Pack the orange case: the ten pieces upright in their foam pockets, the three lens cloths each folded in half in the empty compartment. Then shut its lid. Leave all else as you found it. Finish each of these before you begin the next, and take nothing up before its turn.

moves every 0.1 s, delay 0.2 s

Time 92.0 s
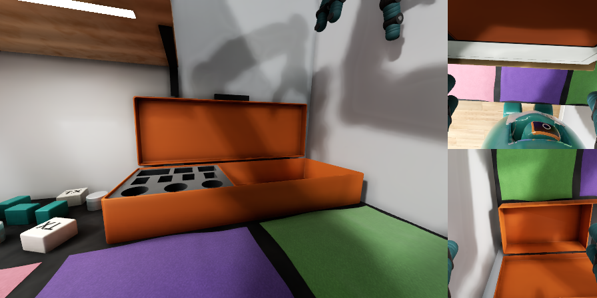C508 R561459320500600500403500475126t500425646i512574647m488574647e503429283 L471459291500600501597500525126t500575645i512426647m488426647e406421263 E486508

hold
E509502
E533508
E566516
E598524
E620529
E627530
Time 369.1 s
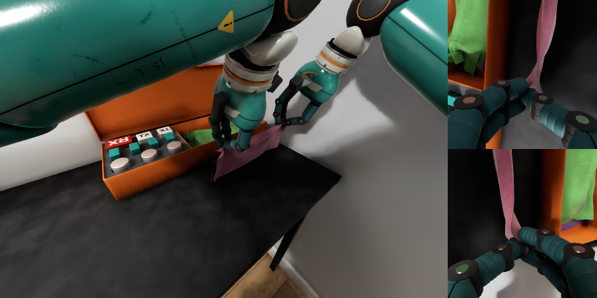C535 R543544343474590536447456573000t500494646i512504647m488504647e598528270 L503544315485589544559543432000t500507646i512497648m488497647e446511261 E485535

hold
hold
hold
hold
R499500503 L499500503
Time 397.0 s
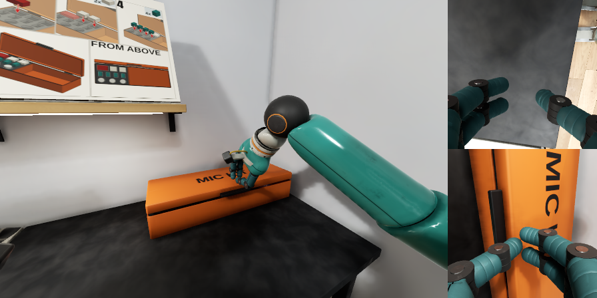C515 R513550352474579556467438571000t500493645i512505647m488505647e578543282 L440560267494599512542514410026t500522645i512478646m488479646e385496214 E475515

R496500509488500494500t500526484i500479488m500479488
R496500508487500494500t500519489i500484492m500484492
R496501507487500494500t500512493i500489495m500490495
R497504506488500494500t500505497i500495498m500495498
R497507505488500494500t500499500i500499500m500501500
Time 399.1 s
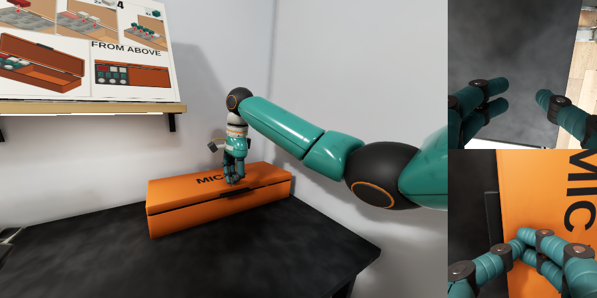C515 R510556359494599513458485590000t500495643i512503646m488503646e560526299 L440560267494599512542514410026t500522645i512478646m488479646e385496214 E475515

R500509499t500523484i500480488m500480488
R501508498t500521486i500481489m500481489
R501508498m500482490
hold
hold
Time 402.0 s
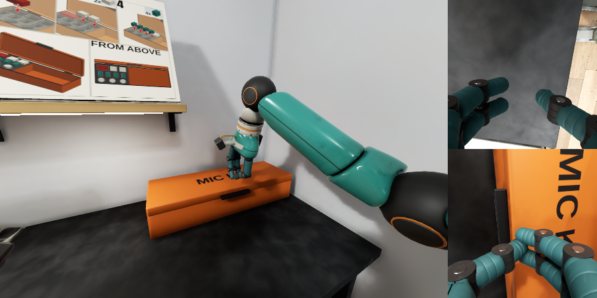C515 R512550354485593533461464585000t500496642i512502646m488502646e569534292 L440560267494599513542514410026t500522645i512478646m488479646e385495214 E475515

R502500496500500500500t500468509i500534508m500534508 Lt500518500i500483500m500482500
R505498494501500501500t500440505i500561504m500555504 Lt500525500i500476500m500475500
R507497491t500439499i500562498m500562498 L500500499t500527500i500473500m500473500
R507497490502500500500t500459494i500544493 Lt500526500i500472500m500473500
R507497490502500500500t500480494i500520494m500523494 L501499499t500528500i500472500m500473500
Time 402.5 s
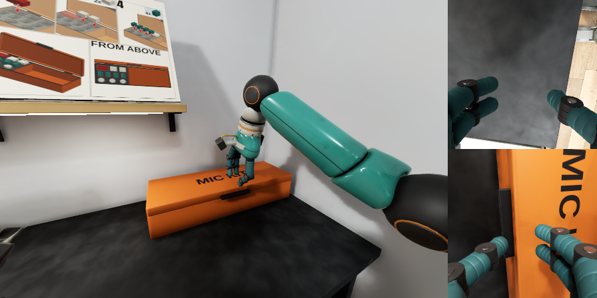C515 R513549352484593534461463584073t500453652i512544654m488542654e572536291 L440560267494599512542514410065t500542646i512460647m488460647e385495214 E475515

R508498489501500501500i500507497e513503496 Lt500521500i500483501m500484501
R508498489501500501500t500497499e516501497 Lt500512499i500488499m500488499
R507498489502500501500t500501500e515501497 L500500499
R507498490t500501500i500500499m500500499e514500496 L500499499
R507500489501500501500t500501500i500499499e515500496 L500500499500501500500m500498500
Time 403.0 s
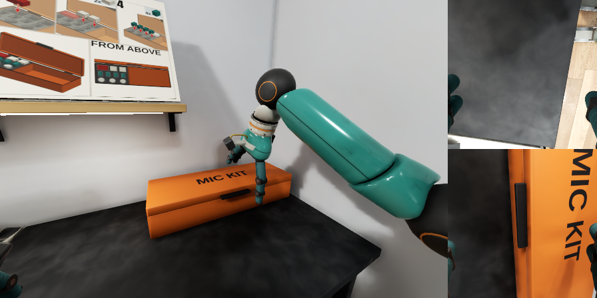C515 R517547346483591537461459583126t500423645i512575647m488575647e579537288 L440559266494599512542514410126t500574646i512428647m488429647e385495214 E475515

R507498490502500501500e515499496 L501500499
R507500489e515500496
R507499490501500501500e515498497 L500499499
R507501489501500501500e515499496 L500499499
R507500489e514498496
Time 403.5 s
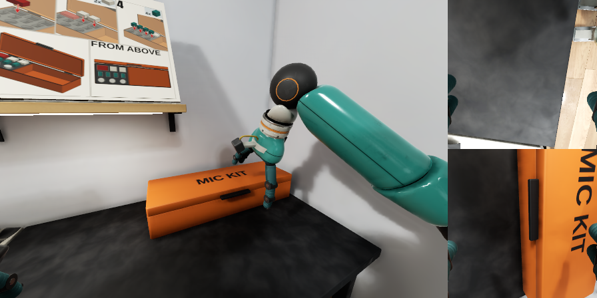C515 R521546340481590540462456582126t500425645i512574646m488574646e587537286 L441559266494599513541514410126t500575645i512427646m488426646e385495214 E475515

R507500490e514497497 L500499500
R507501490e514496497 L500500499
R506502489e513497497 L501500499
R506501489e513496497 L501499499
R507502490e514496497
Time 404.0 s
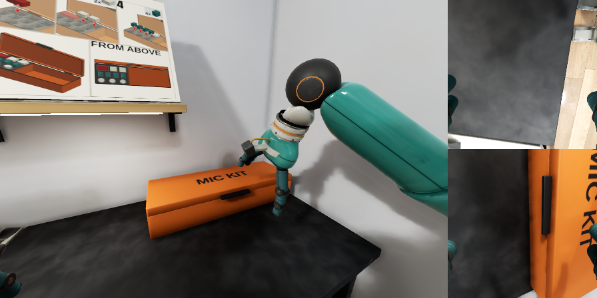C515 R525547334481589541463455581126t500425645i512574646m488574646e595535284 L441559265494599513541514410126t500575645i512427646m488426647e385495214 E475515

R507502490e514496497 L500499499
R507502489e514496496
R506502489e513495496
R507503490e514495496 L500500499
R507504489e514495496 L501500499
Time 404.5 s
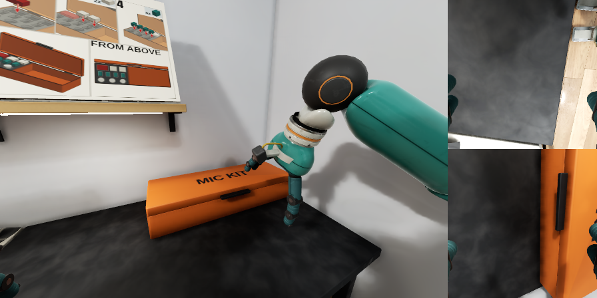C515 R529547328481589541463455581126t500425645i512574646m488574646e602533282 L441558265494599513541514410126t500575645i512427646m488426647e385495214 E475515

R507503489e512496495 L500499499
R506503489
R505504491 L500499499
R505504493
R503502496
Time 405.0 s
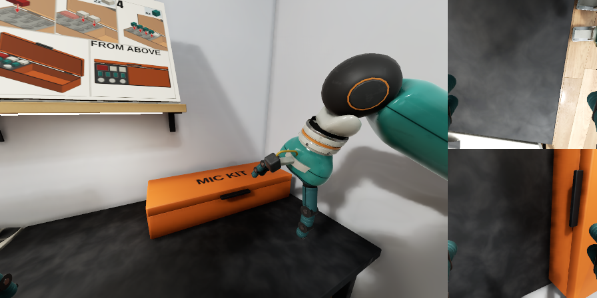C515 R532549322481589541462455581126t500425645i512574646m488574646e608532279 L441558265494599513541514410126t500575645i512427646m488426647e384494214 E475515

hold
hold
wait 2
R502500500 L503500500
L503499500
L502499500
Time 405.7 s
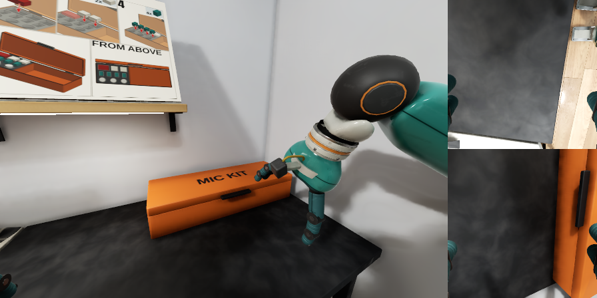C515 R533550321481589541462455581126t500425645i512574646m488574646e610532278 L441558265495599513541514410126t500575645i512427646m488426647e385494214 E475515

hold
hold
E509500
E533497
E565494
E593492
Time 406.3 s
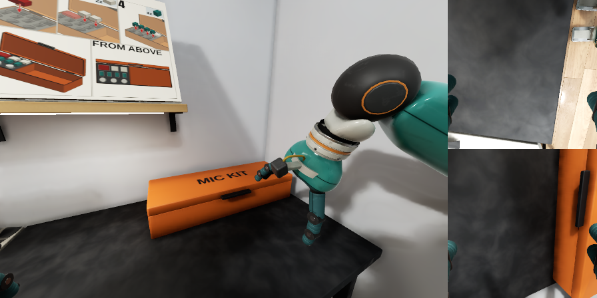C515 R535550320481589541464455582126t500425645i512574646m488574646e611532276 L442558266495599513540514409126t500575645i512427646m488426647e385494216 E476515

E604491
E594492
E566494
hold
hold
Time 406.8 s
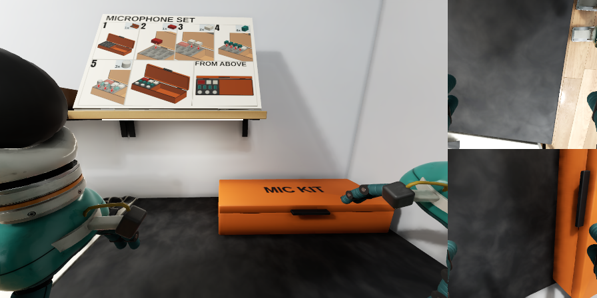C512 R574551295502589545505455589126t500425645i512574646m488574646e621533221 L467559289501599514494514401126t500575645i512427646m488426647e393495272 E503512

hold
hold
hold
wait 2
Re495506499
Re487515499
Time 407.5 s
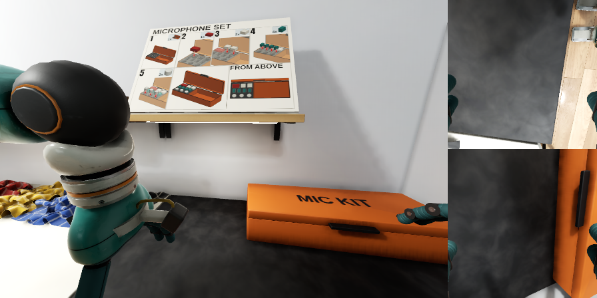C512 R580551289506589545513455588126t500425645i512574646m488574646e620533212 L472559292502599514486514402126t500575645i512427646m488426647e397496280 E508512

Re481520499
Re480520500
R500500501500500499500
Re495505500
hold
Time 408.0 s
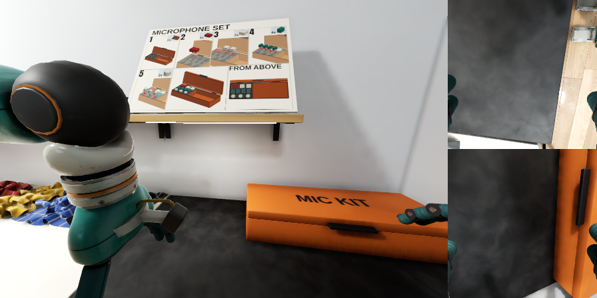C512 R580551289506589544513455589126t500425645i512574646m488574646e612541212 L472559292502599514486514402126t500575645i512427646m488426647e397496281 E508512

hold
hold
hold
hold
hold
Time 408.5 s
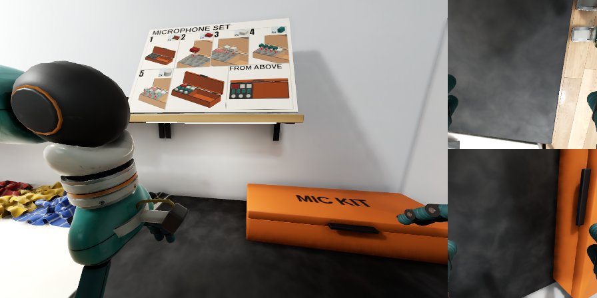C512 R580552289506589544512455588126t500425645i512574646m488574646e611542212 L472559292502599514486514402126t500575645i512427646m488426647e397496280 E508512

hold
hold
hold
hold
hold
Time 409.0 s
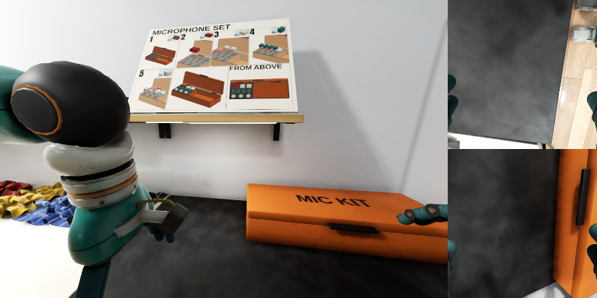C512 R580552289506589544512455588126t500425645i512574646m488574646e611542212 L472559292502599514486514402126t500575645i512427646m488426647e397496280 E508512

done
